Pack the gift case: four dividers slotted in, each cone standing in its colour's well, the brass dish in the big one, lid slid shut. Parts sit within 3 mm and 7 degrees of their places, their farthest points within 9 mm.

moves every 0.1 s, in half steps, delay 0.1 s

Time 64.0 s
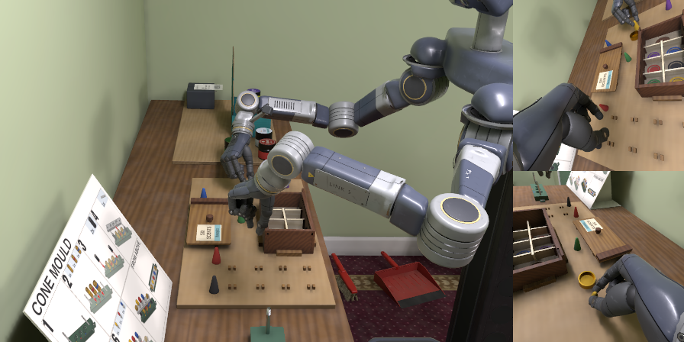C525 R505674611537587467433500426000t515537625i516557626m506543574r490540566l479539560e577643658 L509651509500600500561500421007t515469624i516438625m506456574r490460566l479461560e586612444

R502478500t501508498m500500497r500500497l501500497
R502470498
R502474498i501492498m500500497r500500497l500500498
R502486500
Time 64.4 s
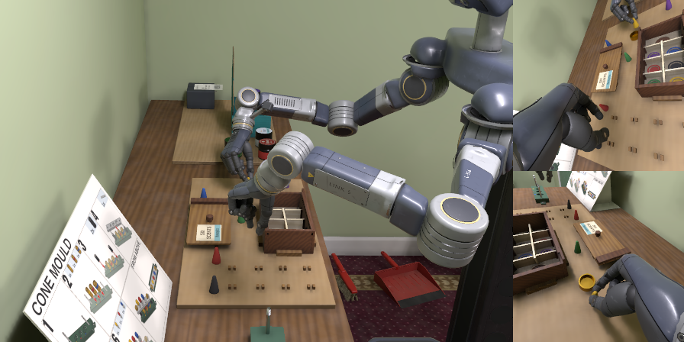C525 R505670611537587467433500426000t515538625i516558626m506544571r490540562l479539556e577642659 L509651509500600500561500421007t515469624i516438625m506456574r490460566l479461560e586612444

Rm500500497r500501498l500501498
hold
hold
R502482498
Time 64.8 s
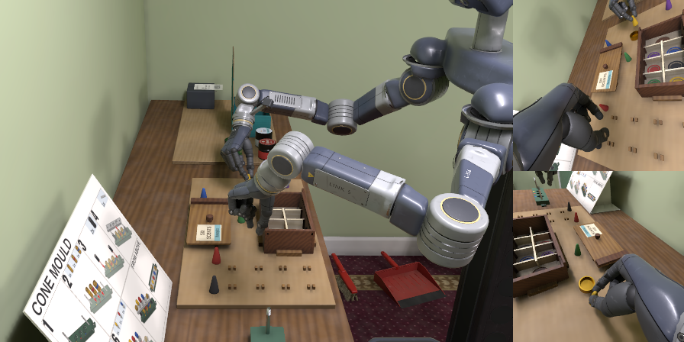C525 R505669611537587467433500426000t515538625i516557626m506544567r490541559l479540554e577641659 L509651509500600500561500421007t515469624i516438625m506456574r490460566l479461560e586612444

R505466495
R509456485
R514454476
R524454453e497494504
